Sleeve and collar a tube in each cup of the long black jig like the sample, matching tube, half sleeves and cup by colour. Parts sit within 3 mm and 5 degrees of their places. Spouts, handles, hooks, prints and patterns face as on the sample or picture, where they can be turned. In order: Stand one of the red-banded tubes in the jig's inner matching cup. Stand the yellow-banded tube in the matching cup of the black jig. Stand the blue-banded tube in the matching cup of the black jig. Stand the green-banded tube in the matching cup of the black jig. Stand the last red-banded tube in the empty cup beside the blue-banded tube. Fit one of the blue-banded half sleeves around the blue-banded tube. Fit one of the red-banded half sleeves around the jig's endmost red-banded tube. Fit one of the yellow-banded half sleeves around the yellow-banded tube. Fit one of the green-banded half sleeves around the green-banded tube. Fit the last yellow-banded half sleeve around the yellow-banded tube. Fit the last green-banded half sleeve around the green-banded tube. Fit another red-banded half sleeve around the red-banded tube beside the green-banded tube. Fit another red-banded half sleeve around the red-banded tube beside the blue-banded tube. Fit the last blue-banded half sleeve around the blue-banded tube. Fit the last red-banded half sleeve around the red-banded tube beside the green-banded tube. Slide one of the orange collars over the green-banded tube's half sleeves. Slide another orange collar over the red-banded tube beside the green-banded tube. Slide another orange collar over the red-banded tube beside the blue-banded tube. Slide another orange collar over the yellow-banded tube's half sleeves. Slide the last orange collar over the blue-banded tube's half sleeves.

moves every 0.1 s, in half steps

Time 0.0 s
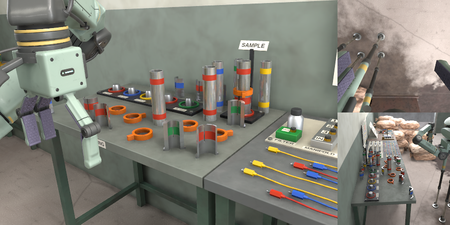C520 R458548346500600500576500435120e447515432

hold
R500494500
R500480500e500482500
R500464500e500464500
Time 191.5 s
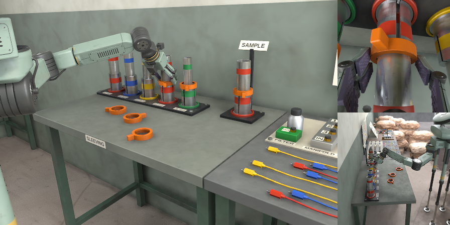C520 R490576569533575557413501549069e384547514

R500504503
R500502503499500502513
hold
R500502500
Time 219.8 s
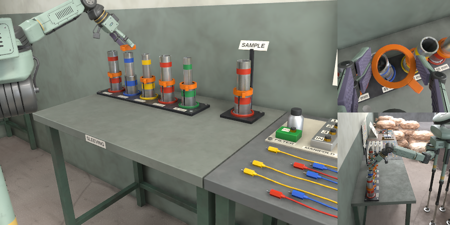C520 R447541601557575534552499415069e368525508

R491520543502490501500
R496516519
hold
hold
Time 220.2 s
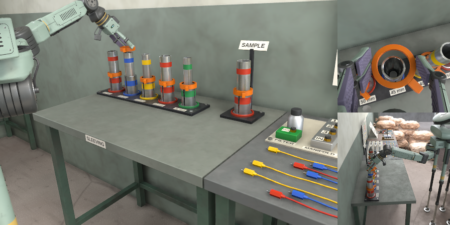C520 R446544607555575537556500417069e372526509

hold
R499510502
R499524502499498502500
R500540500
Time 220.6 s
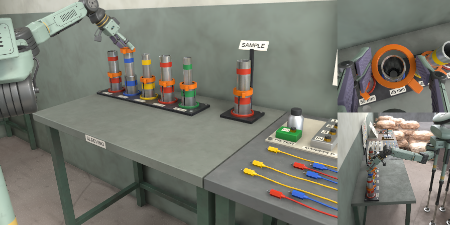C520 R446546607554576537556500417069e371527509

R500552500
R500568500
R499580502
R500580500
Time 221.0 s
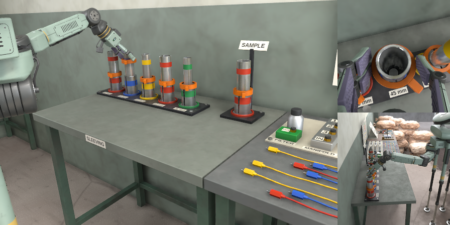C520 R446560607554576537556500417069e368533509

R500572500
R498558499
R500542500
R500526500
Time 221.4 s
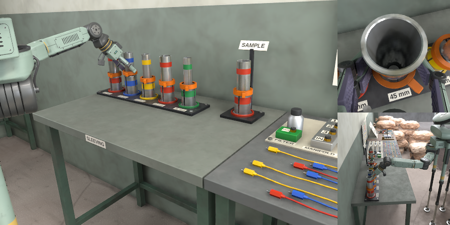C520 R446572607554576537556500417069e365540509

R501518498
R500512500
R500512500
R500514500
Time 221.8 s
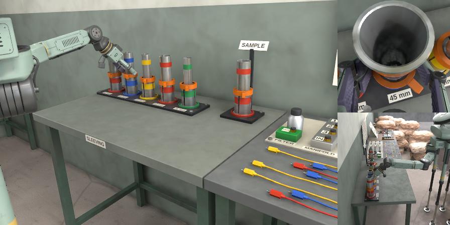C520 R446574607554575537556500417069e365541509

R500518500
R500520500
R500522500
R500522500
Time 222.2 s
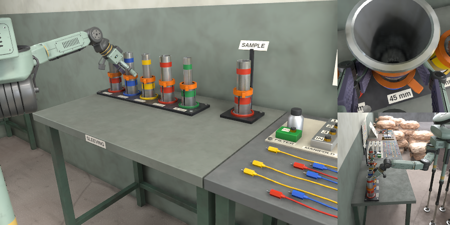C520 R446576607554575537556500417070e365542509

R500520500
hold
hold
R500512500
R500506500
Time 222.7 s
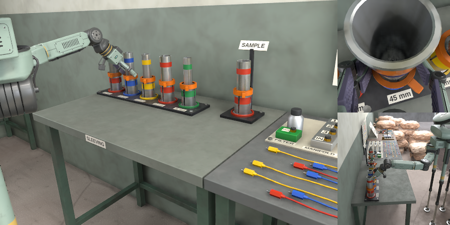C520 R446576607555575537556500417069e365542509

R500504500
R500502500499500502513
hold
hold
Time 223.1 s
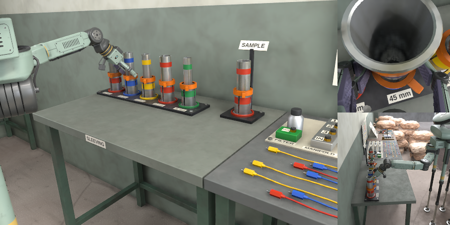C520 R446577607554576537556500417077e365542509

hold
hold
hold
R497498500
R486490492
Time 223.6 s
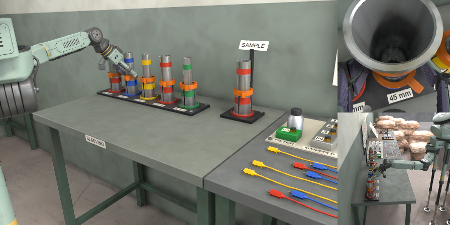C520 R446576607554576537556500417083e365542509

R471476482
R450458467
R432442454e433482464
R418430443
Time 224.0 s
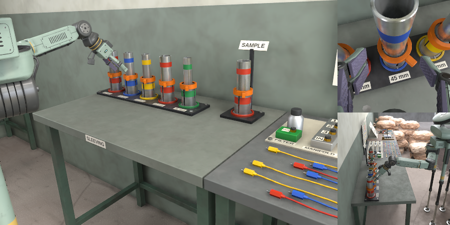C520 R435567599554576537557500418083e355539504

R413426440
R416430442
R424436448
R442450458
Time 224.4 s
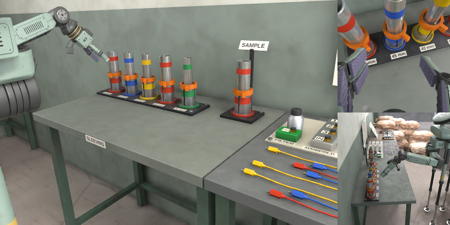C520 R418552588554575538557501418083e340533493

R459466471
R481484486
hold
hold
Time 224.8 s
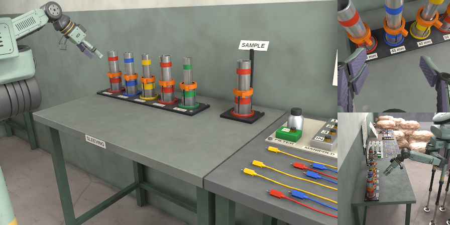C520 R414549585554576537557500418083e337531489

hold
hold
hold
hold
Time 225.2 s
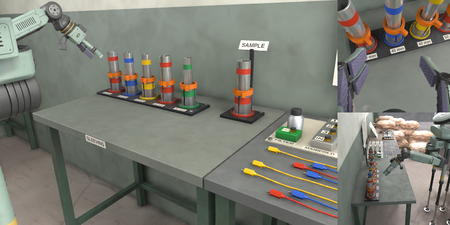C520 R414549585554576537556500417083e337531489

hold
hold
hold
hold
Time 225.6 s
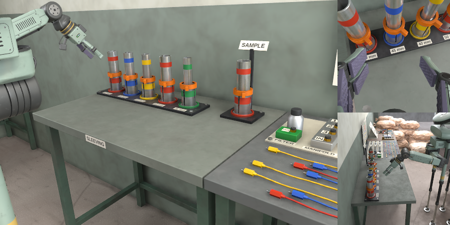C520 R414549585554576537556500417083e337531489

done
